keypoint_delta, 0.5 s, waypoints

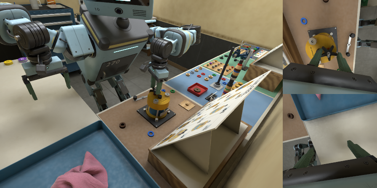R -319 367 475, 0 100 0, -75 0 -66, 110. L 96 432 616, 0 100 0, -36 0 93, 48. Base. Camera 577, 4 61 79, 100 -6 0

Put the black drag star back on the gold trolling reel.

L503502499537500494461500507 B500500500
